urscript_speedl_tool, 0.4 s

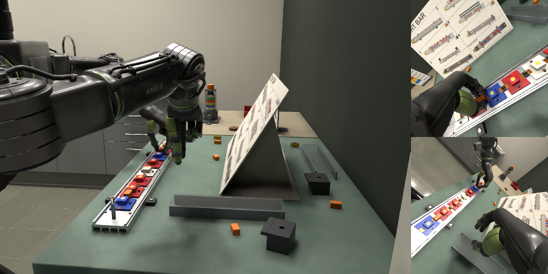R -61 238 687, 0 100 -2, -4 2 100, 26, tips 15 26 124, 23 67 125, 6 68 125, -10 40 66, -21 39 60. L -140 324 1007, 0 100 -1, -99 1 14, 9, tips 15 -33 124, 24 -57 125, 5 -56 125, -10 -43 56, -22 -41 51. Base. Camera 368, 0 28 96, 100 0 0

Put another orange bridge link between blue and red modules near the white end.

speedl(in_tool([-0.001, -0.001, 0.000, 0.00, 0.00, 0.00]), a=5) # right
rq_move(185) # right
set_thumb([0.000, 0.000, 0.000]) # right
set_index([0.000, 0.000, 0.000]) # right
set_middle([0.000, 0.000, 0.000]) # right
set_ring([0.000, 0.000, 0.000]) # right
set_little([0.000, 0.000, 0.000]) # right
speedl(in_tool([-0.010, 0.003, 0.000, 0.00, 0.00, 0.00]), a=5) # left
rq_move(255) # left
set_thumb([0.000, 0.000, 0.000]) # left
set_index([0.000, 0.000, 0.000]) # left
set_middle([0.000, 0.000, 0.000]) # left
set_ring([0.000, 0.000, 0.000]) # left
set_little([0.000, 0.000, 0.000]) # left
set_base([0.000, 0.000, 0.000])
